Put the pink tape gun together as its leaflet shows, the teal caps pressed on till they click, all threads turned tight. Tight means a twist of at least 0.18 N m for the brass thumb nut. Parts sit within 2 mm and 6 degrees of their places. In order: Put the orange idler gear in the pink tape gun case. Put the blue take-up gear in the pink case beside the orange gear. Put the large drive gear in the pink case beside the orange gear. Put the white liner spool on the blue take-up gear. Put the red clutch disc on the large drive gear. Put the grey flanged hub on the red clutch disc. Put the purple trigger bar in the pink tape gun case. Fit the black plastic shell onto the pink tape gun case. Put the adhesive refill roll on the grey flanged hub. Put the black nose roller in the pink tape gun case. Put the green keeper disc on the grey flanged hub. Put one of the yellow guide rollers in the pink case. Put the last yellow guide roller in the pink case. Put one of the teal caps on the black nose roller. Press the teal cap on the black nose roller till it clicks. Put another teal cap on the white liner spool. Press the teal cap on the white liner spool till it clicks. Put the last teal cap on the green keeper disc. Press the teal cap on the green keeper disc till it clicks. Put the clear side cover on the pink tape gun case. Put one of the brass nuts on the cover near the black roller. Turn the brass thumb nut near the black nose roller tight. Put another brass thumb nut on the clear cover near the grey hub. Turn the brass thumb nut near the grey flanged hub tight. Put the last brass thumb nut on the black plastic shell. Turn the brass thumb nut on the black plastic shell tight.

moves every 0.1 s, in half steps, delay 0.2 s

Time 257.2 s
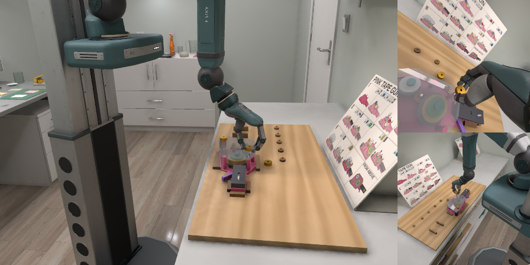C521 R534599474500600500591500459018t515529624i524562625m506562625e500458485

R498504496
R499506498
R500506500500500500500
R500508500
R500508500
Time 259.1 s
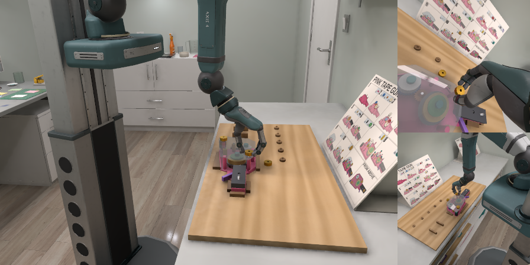C521 R534601474499600500591500459027t515525624i524566625m507566625e501461484

R494472496484432554500i499503500m500504500
R497474495487416561500
R498476492492408562500
R498482492494400552500
R501490493495394540500
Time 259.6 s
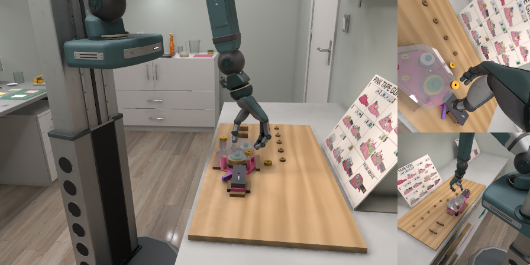C521 R531593472466592479593536508053t515513624i524581626m507581625e497451488

R505498496496390529500
R505504496496388520500
R505506497498388514500
R505506497499388512500
R507506501500388509500
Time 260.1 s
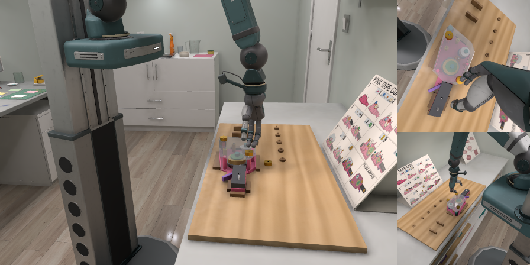C521 R533591469481580443534560572053t515513624i524581626m507581625e499452490

R508506503501388506500
R508506503501390502500
R508504503500394500500
R506502504500412500500
R504502505500436500500
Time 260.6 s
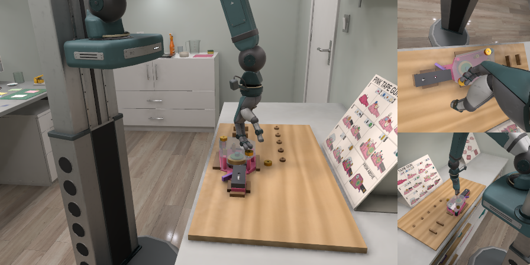C521 R537593470535580451454560565053t515513624i524581626m507581625e500453491

R502502504500464500500
hold
R500500500
hold
R500502500500502500500
